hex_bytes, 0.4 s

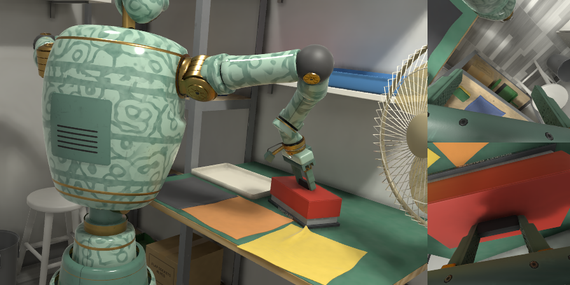R 322 414 1356, 40 90 19, -38 -2 92, 60. L -323 286 1632, 0 100 0, -95 0 33, 110. Base. Camera 519, 2 22 97, 100 -8 0

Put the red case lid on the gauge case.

82280183A8008008008C1800800800800800800000800800800
